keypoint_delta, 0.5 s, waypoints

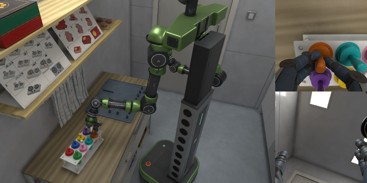R 223 771 1588, -15 -98 13, 76 -19 -62, 126, tips 0 -75 146, 12 74 147, -12 74 147. L -298 1219 1042, 0 100 -2, -51 -2 -86, 3, tips 0 12 145, 12 -8 146, -12 -7 146. Base. Camera 2122, 1 63 78, 100 -1 0

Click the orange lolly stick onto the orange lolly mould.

R499499500t500500500i500500500m500500500 L498499500492500481515500520t500510501i500489501m500487501 B500500500
